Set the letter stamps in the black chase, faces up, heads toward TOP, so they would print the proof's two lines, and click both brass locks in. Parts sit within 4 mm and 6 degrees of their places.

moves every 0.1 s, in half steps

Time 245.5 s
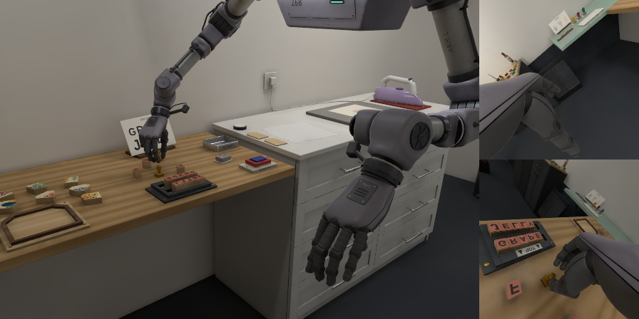C520 R435619575504600499465501406023t515527623i522564624m505565624r489540565l473538559e490511621 L541595393500600500580500560096t515512623i526395624m505394625r484394622l460398603e625551456

R502508499501490509500t500499501i500504501m500504501l500500501
R503506500501496504500
hold
hold
hold
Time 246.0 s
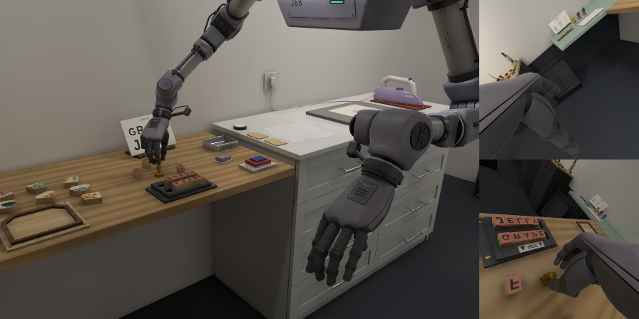C520 R435620575500600500469500405028t515526624i522568625m505568625r489540566l473538560e491512621 L541595393500600500580500560096t515512623i526395624m505394625r484394622l460398603e625551456

R497516500t500504500i500497500m500497500
R494532499t500505500i500496500m500495500
R498530497497500500500t500505500i500495500
R499518498t500504500i500495500m500495500
Rt500504500i500495500m500495500
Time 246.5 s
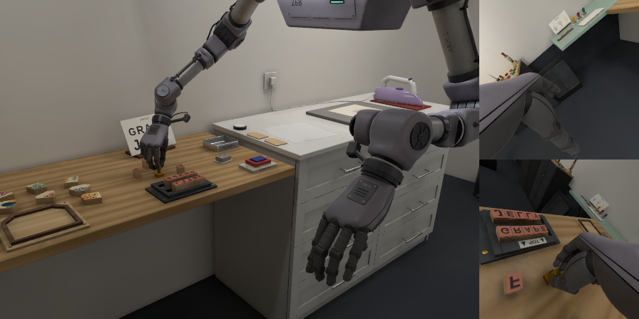C520 R435626575500600499469499405016t515531624i522562625m505563625r489540566l473538560e494520617 L541595393500600500580500560096t515512623i526395624m505394625r484394622l460398603e625551456

Rt500504500i500495500m500495500
Rt500499500i500495500m500495500
R498502501i500495500m500495500
Ri500495500m500499500
R500500500t500502500i500499500m500499500
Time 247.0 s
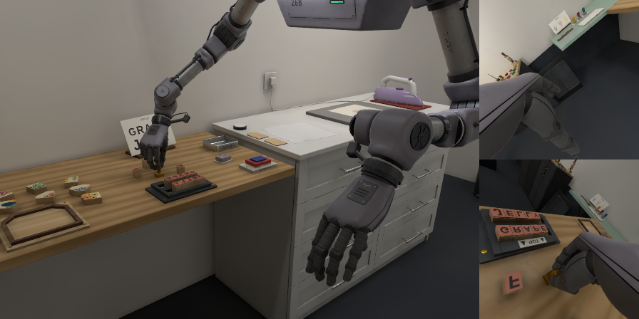C520 R434626575500600499469499405011t515530625i521556626m505557625r489540566l473538560e494521616 L541595393500600500580500560096t515512623i526395624m505394625r484394622l460398603e625551456

Rt501512497i500496498m500496498r500500498l500500499
R501498502t502521493i499492496m500491496r500500497l500500497
R500492500t501519494m500492496
R502484499502500499500i499490496m500491495r500500497
R505470494502504493500t501517494r500500497l500500498
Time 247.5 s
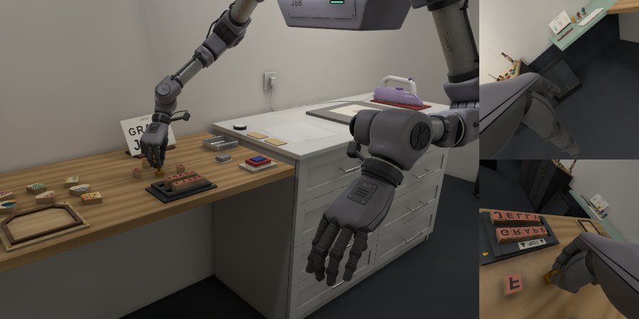C520 R435624575501600500469500405007t515534624i521556625m505556625r489540563l473538557e494519618 L541595393500600500580500560096t515512623i526395624m505394625r484394622l460398603e625551456

R512458489505510486500t502518494l500500498
R521454477509518479500t502521492i499489496m500490495r500500497l500500498
R528454464513528471500t503524490i499487495m500488494l500500498
R530466456518540470500r500501497l500501498
R523482453522548476500r500501497l500501498
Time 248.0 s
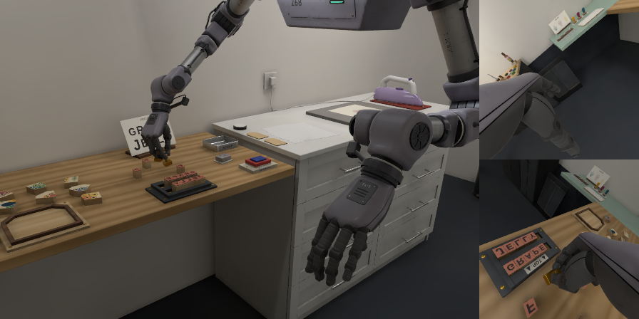C520 R442613567524597509448520417006t515535624i521556625m505557625r488541558l473538554e492510622 L541595393500600500580500560096t515512623i526395624m505394625r484394622l460398603e625551456

R519492451525558484500l500501498
R511496447527572493500t502523491r500501498l500501498
R503498443526588506500
R496502441523600521500
R494506445516604533500
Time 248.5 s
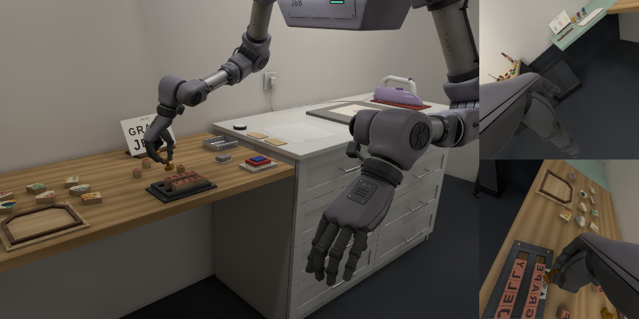C520 R444612553528596507406529481006t515535624i521556625m505557625r488542556l472539551e514537607 L541595393500600500580500560096t515512623i526395624m505394625r484394622l460398603e625551456

R493510450509602540500
R495510459503588542500
R498508470502562536500
R499508481500538524500
R498508494
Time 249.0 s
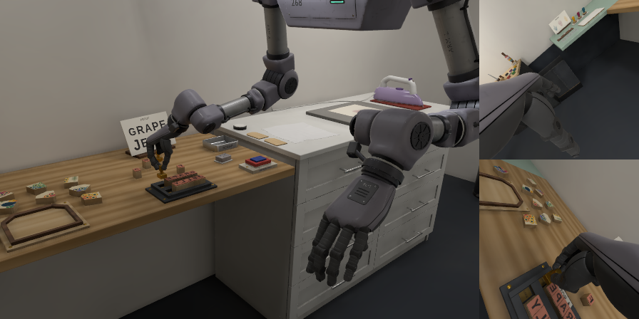C520 R442614544500600499408501539006t515535624i521556625m505557625r488542556l472539551e534554576 L541595393500600500580500560096t515512623i526395624m505394625r484394622l460398603e625551456

R498506501500504503500
hold
R500502500
hold
hold
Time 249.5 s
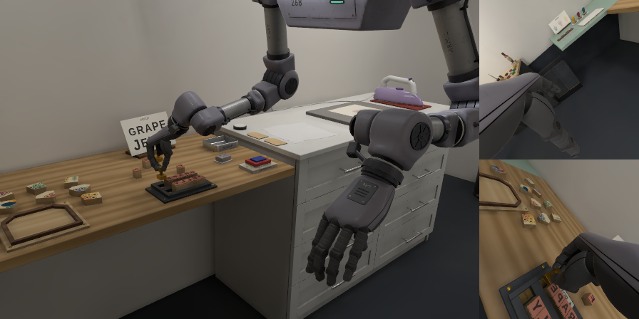C520 R441615544500600499408500540006t515535624i521556625m505557625r488542556l472539551e535555575 L541595393500600500580500560096t515512623i526395624m505394625r484394622l460398603e625551456

R502512499507498502500
R502522496512494506500
R505526496
R503522500
R502520503
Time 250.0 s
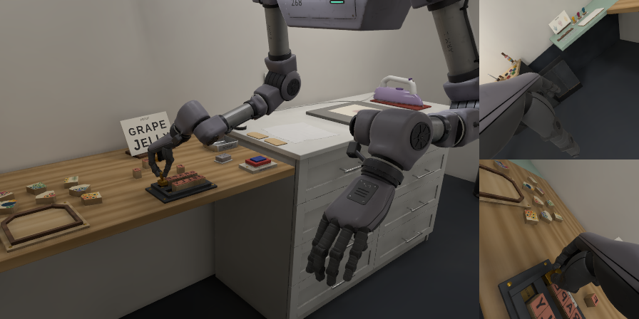C520 R442621544497600505407496537006t515535624i521556625m505557625r488542556l472539551e536555572 L541595393500600500580500560096t515512623i526395624m505394625r484394622l460398603e625551456

R500518500500500500500
R500514500
R500510500
R500508500
R500504500
